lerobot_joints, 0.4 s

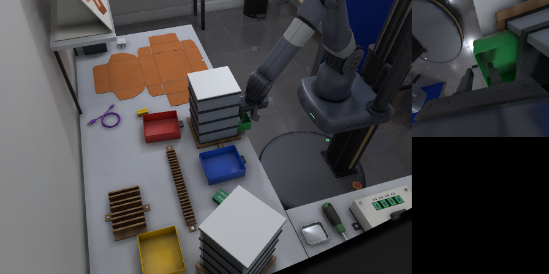R joints -16 37 101 -23 48 121, 446 47 37, 1 -30 -95, 100 4 0, 36. Torso joints 458. Base. Camera 828 901 969, -16 -64 -76, -97 25 -1
{"j1.pos": -16.4, "j2.pos": 37.2, "j3.pos": 101.0, "j4.pos": -22.7, "j5.pos": 48.3, "j6.pos": 120.6, "grip.pos": 33, "t1.pos": 458.1, "forward.pos": 0.0, "left.pos": 0.0, "turn_left.pos": 0.0}

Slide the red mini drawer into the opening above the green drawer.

{"j1.pos": -16.8, "j2.pos": 32.2, "j3.pos": 100.8, "j4.pos": -21.9, "j5.pos": 52.6, "j6.pos": 118.6, "grip.pos": 33, "t1.pos": 458.0, "forward.pos": 0.0, "left.pos": 0.0, "turn_left.pos": 0.0}
